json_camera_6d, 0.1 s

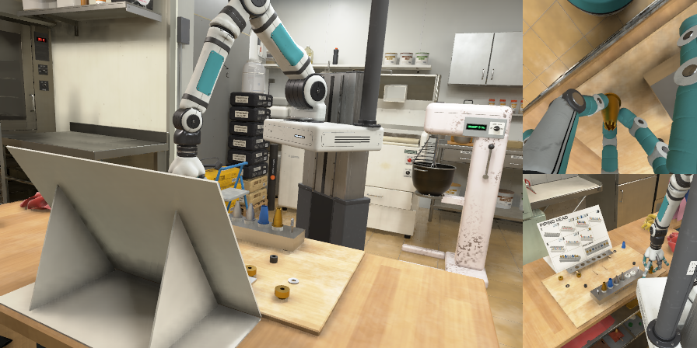R -225 93 1094, -5 98 19, -45 15 -88, 17, tips 0 -17 147, 104 -34 137, 10 14 147, -10 13 146, -100 -33 140. Base. Camera 361, 6 -98 -19
{"arm": {"position": [-0.225, 0.093, 1.094], "rotation": [0.892, 0.136, -0.431, -0.449, 0.150, -0.881], "gripper": 0.017, "thumb": [0.000, -0.017, 0.147], "index": [0.104, -0.034, 0.137], "middle": [0.010, 0.014, 0.147], "ring": [-0.010, 0.013, 0.146], "little": [-0.100, -0.033, 0.140]}, "base": [0.000, 0.000, 0.000]}

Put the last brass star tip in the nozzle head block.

{"arm": {"position": [-0.211, 0.066, 1.077], "rotation": [0.892, 0.136, -0.431, -0.449, 0.150, -0.881], "gripper": 0.003, "thumb": [0.000, -0.008, 0.143], "index": [0.098, -0.032, 0.141], "middle": [0.005, 0.006, 0.143], "ring": [-0.006, 0.009, 0.144], "little": [-0.101, -0.033, 0.139]}, "base": [0.000, 0.000, 0.000]}
